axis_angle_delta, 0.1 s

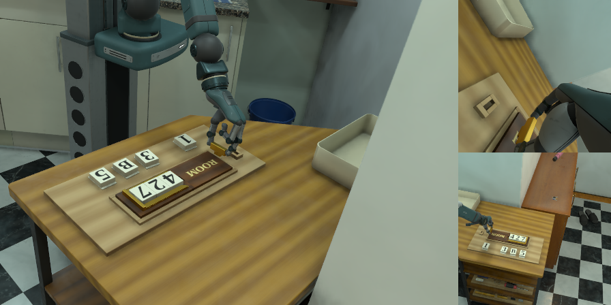R 549 -318 69, -2 -28 -96, 97 -23 4, 30, tips 15 11 125, 15 69 125, 7 43 66. Camera 913 -1145 660, -32 77 -56, 88 46 14

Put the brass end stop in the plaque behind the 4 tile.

position: -1.4 -5.3 0.0; rotation: -0.98 0.01 -0.21 4.7; gripper: 1.5; thumb: 0.0 1.3 -0.1; index: 0.2 -1.3 -0.3; middle: 0.0 0.1 -0.2
